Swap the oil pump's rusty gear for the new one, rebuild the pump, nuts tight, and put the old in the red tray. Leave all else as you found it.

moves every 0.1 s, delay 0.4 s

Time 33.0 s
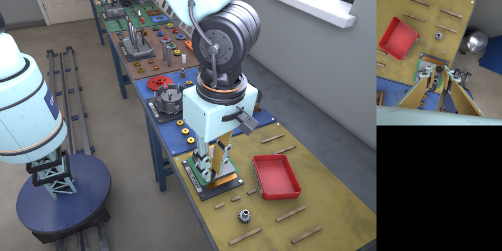C544 R513624340500600500421500438024e439456379

R500500500500476500510
R500500499500508500504
R500500499500533500500
R500500499500542500500
R500500500500543500500
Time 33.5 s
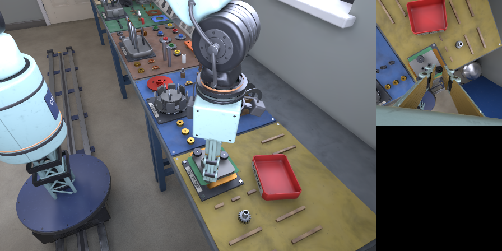C544 R513624340500600500484500401024e439456379

R500500500500543500500
R500500500500543500500
R500500500500543500500
R500500500500542500500
R500500500500542500500
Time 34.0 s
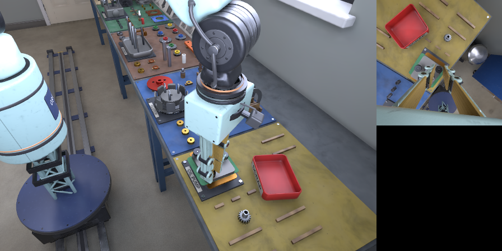C544 R513624340500600500432500427028e439456379

R500501500500543500500
R500501500500543500500
R500500500500542500500
R500499500500542500500
R500500500500537500492
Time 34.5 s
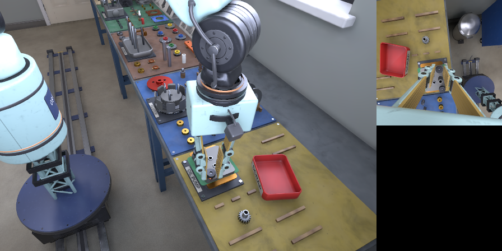C544 R513624340500600500400500495028e439456379

R500500500500509500500
R500500501500477500500
R500500501500459499500
R500500501500457499500
R500500500500457500494
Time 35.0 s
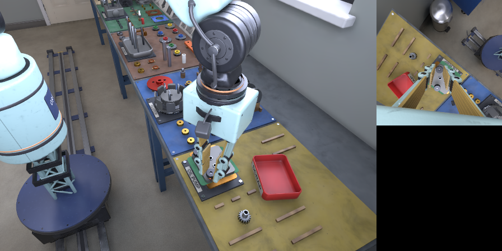C544 R513624340500600500420500560025e439456379

R500500500500457500500
R500500500500457500500
R500500500500458500500
R500500500500458500500
R500500500500457500500
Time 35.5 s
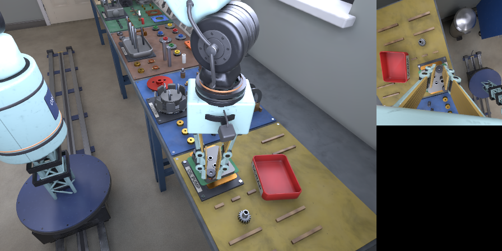C544 R513624340500600500400500494024e439456379

R500500500500457500500
R500500500499457500500
R500500500500458500500
R500500500500458500500
R500500500500476500510
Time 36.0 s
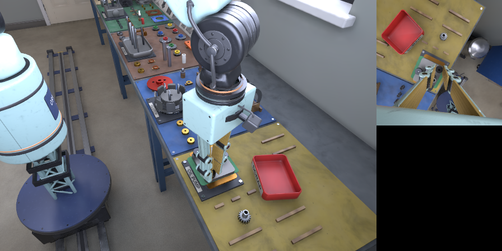C544 R513624340500600501432500427024e439456379

R500500500499508500505
R500500499500533500500
R500500499500543500500
R500499499500544500500
R500499500500543500500
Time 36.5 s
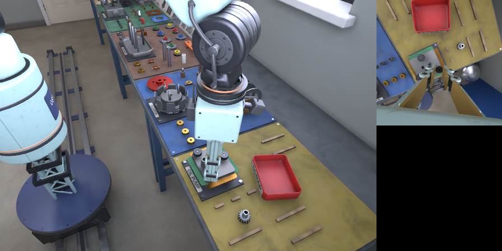C544 R513624340500600500484500401024e439456379

R500500500500542500500
R500500500500542500500
R500500501500543500500
R500500500500543500500
R500500500500542500500
